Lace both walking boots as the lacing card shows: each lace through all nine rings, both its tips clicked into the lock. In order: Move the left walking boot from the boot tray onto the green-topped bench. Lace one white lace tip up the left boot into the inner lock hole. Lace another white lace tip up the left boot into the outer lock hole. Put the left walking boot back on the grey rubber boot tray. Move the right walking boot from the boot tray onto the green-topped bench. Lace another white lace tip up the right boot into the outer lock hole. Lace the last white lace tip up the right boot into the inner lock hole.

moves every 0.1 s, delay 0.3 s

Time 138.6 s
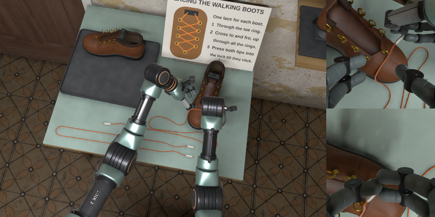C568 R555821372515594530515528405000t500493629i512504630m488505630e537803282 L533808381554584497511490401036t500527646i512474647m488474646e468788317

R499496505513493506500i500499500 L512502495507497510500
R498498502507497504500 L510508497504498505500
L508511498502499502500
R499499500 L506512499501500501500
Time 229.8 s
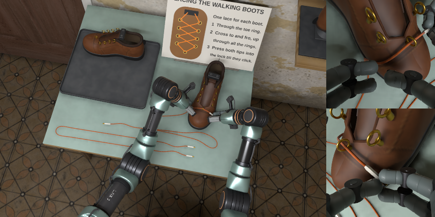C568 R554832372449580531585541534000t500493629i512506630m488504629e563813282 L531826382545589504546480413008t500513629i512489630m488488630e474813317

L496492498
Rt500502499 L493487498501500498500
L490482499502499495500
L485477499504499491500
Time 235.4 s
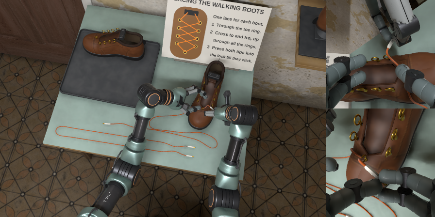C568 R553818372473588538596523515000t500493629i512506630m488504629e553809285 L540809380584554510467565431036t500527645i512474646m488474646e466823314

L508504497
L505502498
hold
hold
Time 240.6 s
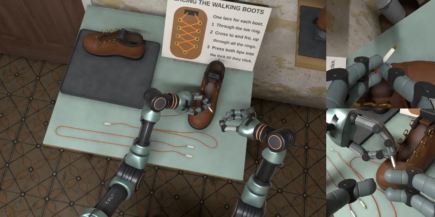C568 R559797358437555554576530558009t500487629i512512631m488512630e575820274 L544812378584554510467565431000t500506647i512495648m488495648e469825311

Rt500449509i500548509m500548509
hold
Rt500480497i500520498m500520498
Ri500511498m500510498
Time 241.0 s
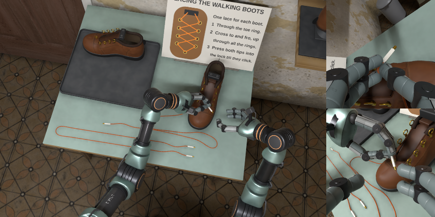C568 R559797358437556554576530558056t500463645i512536646m488536646e575820274 L544812378584554510467565431000t500506647i512495648m488495648e469825311

hold
Rt500504499i500497499m500497499
R500497499t500512500i500488500m500489500
R500495499t500511500m500489500
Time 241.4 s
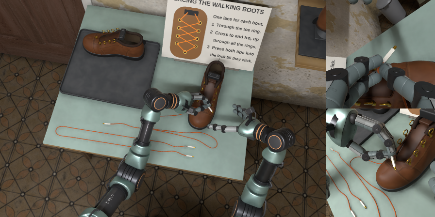C568 R559797358437556554576530558126t500425646i512573647m488572647e575820274 L544812378584554510467565431000t500506647i512495648m488495648e469825311

Rt500510499i500490499m500489499
Rt500507499i500490499m500490499
Rt500506500i500489500m500489500
Rt500506500i500488500m500488500
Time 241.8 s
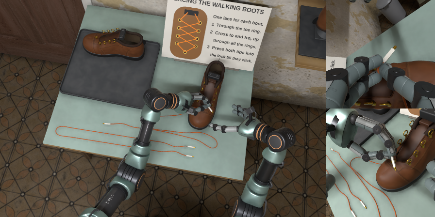C568 R559796358437555554576530558109t500436646i512562647m488562647e575819274 L544812378584554510467565431000t500506647i512495648m488495648e469825311

Rt500507500i500488500m500488500
Rt500508500i500488500m500488500
Rt500508500i500488500m500488500 B501499503
Rt500509500i500488500m500488500 B503497507
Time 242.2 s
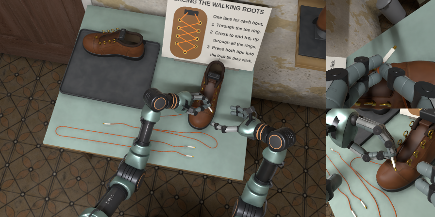C568 R559796358437556554576530558087t500444646i512549647m488548647e575819274 L544812378584554510467565431000t500506647i512495648m488495648e469825311

Rt500509500i500488500m500488500 B504497508
Rt500509500i500488500m500488500
Rt500511500i500488500m500488500
Rt500512500i500488500m500488500
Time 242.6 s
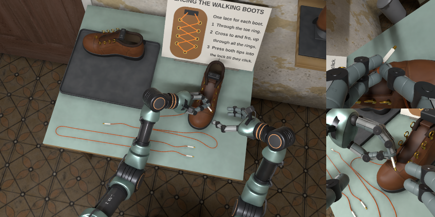C568 R558796359437556554576530558066t500453646i512536647m488536647e575819275 L543812378584554511468565431000t500506647i512495648m488495648e469825311

Rt500512500i500488500m500488500
Rt500512500i500493500m500495500
Rt500512500i500494500m500494500
Rt500512500i500496500
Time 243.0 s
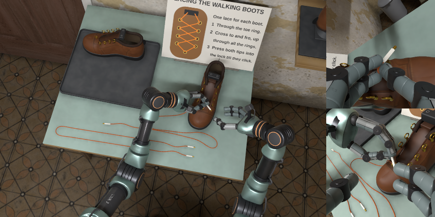C568 R558796360436555553575530559039t500465646i512522647m488522647e575819276 L543812379584554512468565431000t500506647i512495648m488495648e469825311

Rt500501499i500498499m500498499
Rt500504498i500495498m500495498
Rt500505500i500499500m500499500
Rt500504500i500499500m500498500
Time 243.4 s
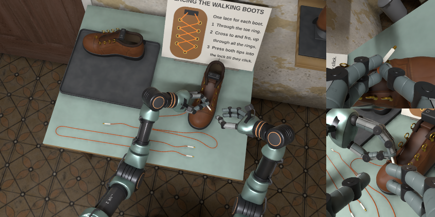C568 R558796360436556553575530559015t500481646i512513647m488513647e575819276 L543812379583554512468565430000t500506647i512495648m488495648e469825311

Rt500505499i500497499m500497499
Rt500501500i500501500m500501500
R500502502t500501500i500499500m500499500 L499499499498497501500
R501507505t500503499i500498499m500498499 L499498500495494502500
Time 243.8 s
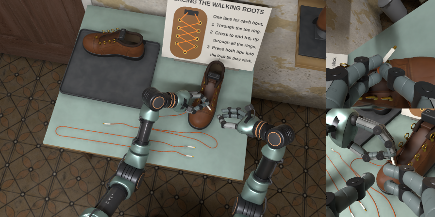C568 R558796360436556553575530559009t500485645i512511646m488511646e575819276 L543812379584554512468565431000t500506647i512495648m488495648e469825311

R503515511499500501500t500506498i500496499m500496499 L499498500490489503500
R505522516498500501500t500499501i500502501m500502501 L499497501485484505500
R506526519498500501500t500500501i500500501m500501500 L498497502482480506500
R506529518498501500500t500497502i500503502m500504502 L498497502481479506500
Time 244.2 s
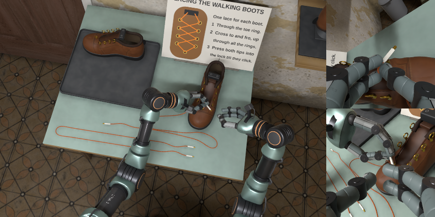C568 R559798362436555553575530559005t500488644i512509645m488509645e575819276 L543812379582556514471560426000t500506647i512495648m488495648e470824311

R506531517498501500500t500499501i500502501m500502501 L498497502480478506500
R506532516498501500500m500502501 L498497502480478507500
R505527513 L498496502480478507500
R503522509499501499500 L498496502480478507500
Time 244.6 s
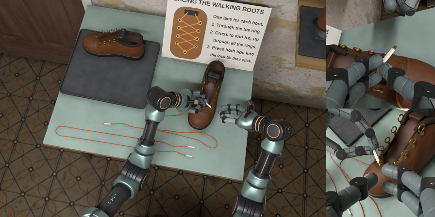C568 R562810370435556552575533558006t500487645i512510647m488511646e575819276 L542811381571568520490537408000t500506647i512495648m488495648e476819311

R501513505 L498497503481478507500
R500506502 L498497503481478507500
R500500500500500500500 L499500503482481510500
L501504502483486513500
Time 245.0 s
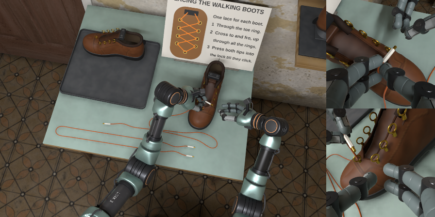C568 R564821375436558551575534556008t500487646i512512647m488512647e575818277 L541811382556580519518510402000t500506647i512495648m488495648e480810314

L503507501487492514500
L503509500491496513500
L502508500495499509500
L501504499498500504500
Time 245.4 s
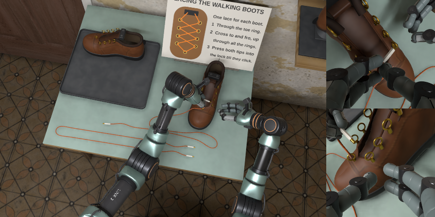C568 R564822375436558551575534556008t500487646i512512647m488512647e575818277 L541812383538592509542492410000t500506647i512495648m488495648e483795319

L500501499
hold
hold
R497500500
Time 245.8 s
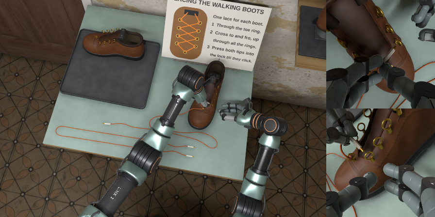C568 R564822375436558551575534556008t500487646i512512647m488512647e575818277 L542815383527596504544491411000t500506647i512495648m488495648e485788320

R494500501501500501500 L500500498
R492500502 L501500498500499501500
R493500502 L501500498
R496500501501500500500 L504501498
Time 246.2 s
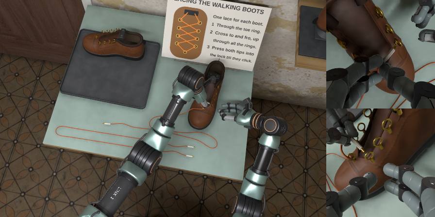C568 R564822376436557551575534556008t500487646i512512647m488512647e574818277 L542815384527596504544491411000t500506647i512495648m488495648e485789319

L506503497501500500500
R499499499 L508503496
R498499500 L508504496
R495500501 L508504497
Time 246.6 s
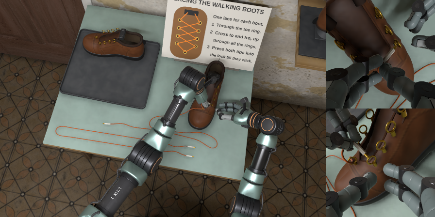C568 R561823377435556551575534557008t500487646i512512647m488512647e573819277 L544816383526596504545491411000t500506647i512495648m488495648e486788319

R493501503 L508504497
R492502503 L506502497
R493502503 L504501497
L502501497
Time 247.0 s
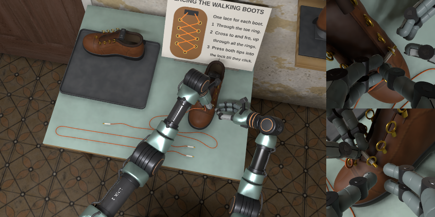C568 R560823377435556551575534557008t500487646i512512647m488512647e572819278 L547818382526596505545492411000t500506647i512495648m488495648e487787318

R498500500 L500500498
hold
hold
hold
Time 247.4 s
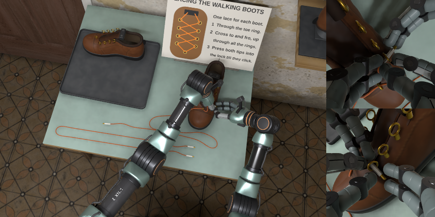C568 R558824379435556551575534557008t500487646i512512647m488512647e571818278 L549819381526596505545492411000t500506647i512495648m488495648e488786318

hold
hold
L498499498
hold
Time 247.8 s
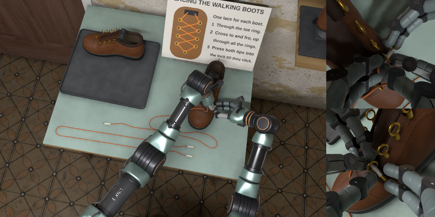C568 R558824379435556551575534557008t500487646i512512647m488512647e571819278 L549819382526596505545492411000t500506647i512495648m488495648e488786318

hold
hold
hold
R499499499500500501500
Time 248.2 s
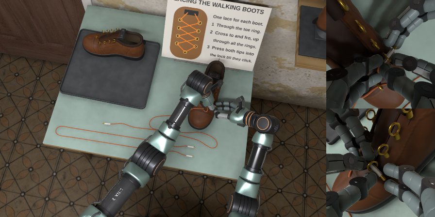C568 R558824379435556551575534557008t500487646i512512647m488512647e571819278 L549819381526596505545492411000t500506647i512495648m488495648e488787317

R499499500501500502500
hold
hold
hold
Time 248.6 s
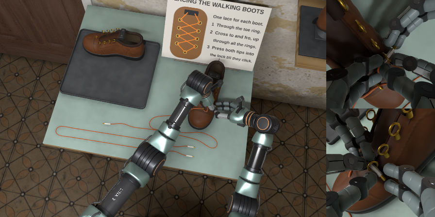C568 R558824379435556551575535557008t500487646i512512647m488512647e571819278 L549819381526596505545492411000t500506647i512495648m488495648e488787317

Rt500505500i500494500m500495500
hold
Rt500505500i500494500m500494500
Rt500501499i500498499m500499499
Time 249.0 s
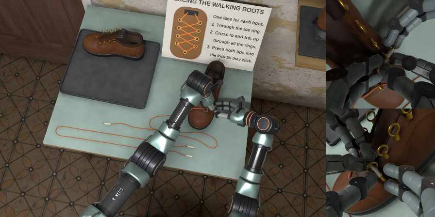C568 R558824379434555552574535557008t500487646i512512647m488512647e571819278 L549819381526596505545492411000t500506647i512495648m488495648e488787318

Rt500504498i500497498m500498499
Rt500507497i500494497m500496498
Rt500507496m500496498 Lt500492497
Rt500504499i500497499m500498499
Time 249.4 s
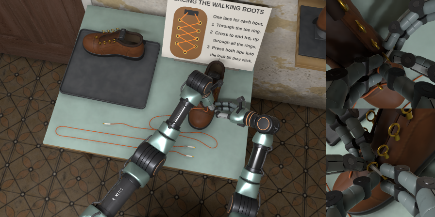C568 R558824379434555552574535557000t500491646i512507647m488506647e571819278 L549819381526596505545492411000t500506647i512495648m488495648e488787318

Ri500498499 Lt500493497
hold
Ri500498499m500498500
R499499499t500501499i500499500m500499500
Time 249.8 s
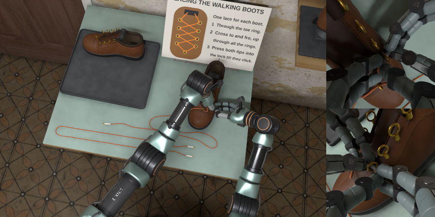C568 R558824379434555552574535557000t500495644i512504646m488504645e571819278 L549819381526596505545492411000t500506647i512495648m488495648e488787317

Rt500498500i500503500m500502500
Rt500493501i500507501m500506501
Rt500493501i500508501m500507501
Rt500494501
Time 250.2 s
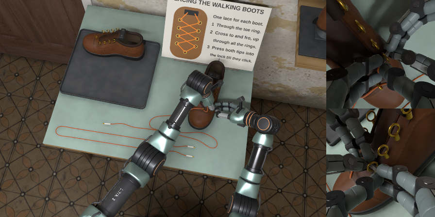C568 R558824379434555552574535557000t500495644i512504645m488505646e571819278 L549819381526596505545492411000t500506647i512495648m488495648e488787317

hold
hold
hold
R498499499499502499500
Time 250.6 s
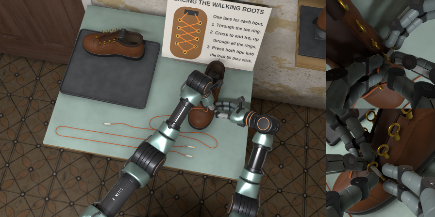C568 R558824379434555552574535557007t500487645i512511646m488511647e571819278 L549819381526596505545492411000t500506647i512495648m488495648e488787318

R498499499498503497500
R498499498498504496500
R498499498498504496500
R498500499
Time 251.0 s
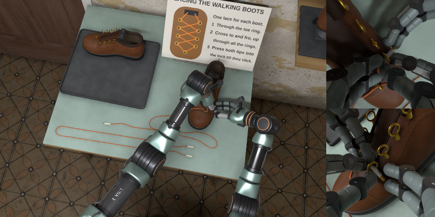C568 R558824379436556552575535556008t500487645i512512646m488512647e570819278 L549819381526596505545492411000t500506647i512495648m488495648e488787318

hold
hold
Rt500504500i500496500m500495500
Rt500505500
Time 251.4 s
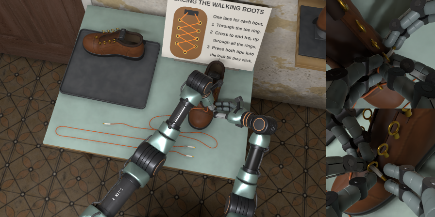C568 R558825379440560553579533552008t500487645i512512646m488512647e569820278 L549819381526596505545492411000t500506647i512495648m488495648e488787317

Rt500505500i500495500m500494500
Rt500505500i500495500m500495500
Rt500502499i500499499m500499499
Rt500504497i500497498m500498498
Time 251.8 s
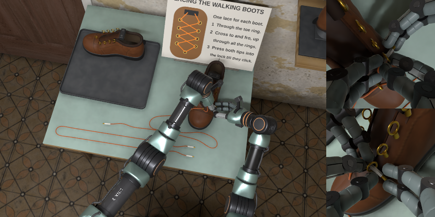C568 R558825379440560553579533552003t500489646i512510647m488509647e569820278 L549819381526596505545492411000t500506647i512495648m488495648e488787318

Rt500507496i500494497m500496497
hold
Rm500497499
hold
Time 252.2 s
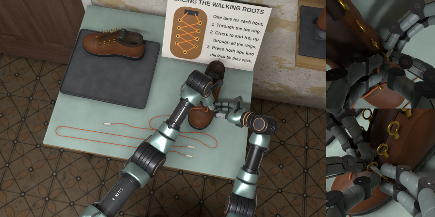C568 R558825379440560553579533552000t500492645i512508646m488505645e569820278 L549819381526596505545492411000t500506647i512495648m488495648e488787317

Rt500505498
hold
hold
hold
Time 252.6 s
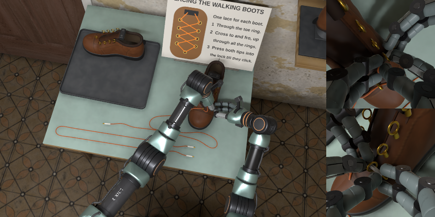C568 R558825379440560553579533552000t500493644i512508646m488503645e569820278 L549819381526596505545492411000t500506647i512495648m488495648e488787317

hold
hold
hold
hold
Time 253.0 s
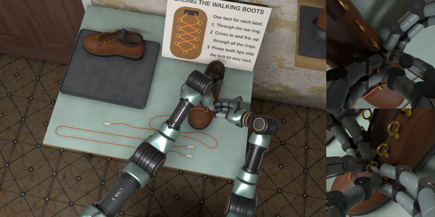C568 R558825379440560553579533552000t500493645i512508646m488503645e569820278 L549819381526596505545492411000t500506647i512495648m488495648e488787317

hold
hold
hold
hold
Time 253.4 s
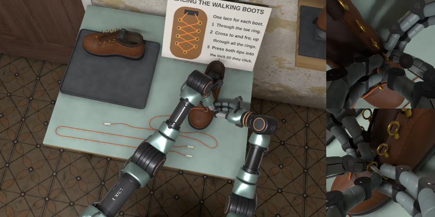C568 R558825379440560553579533552000t500493645i512508646m488503645e569820278 L549819381526596505545492411000t500506647i512495648m488495648e488787317

hold
hold
hold
hold
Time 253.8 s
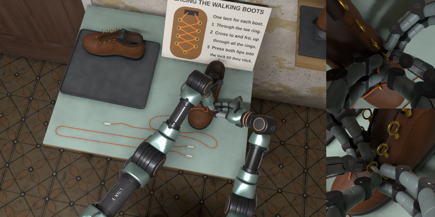C568 R558825379440560553579533552000t500493645i512508646m488503645e569820278 L549819381526596505545492411000t500506647i512495648m488495648e488787317

Ri500494497
hold
hold
hold
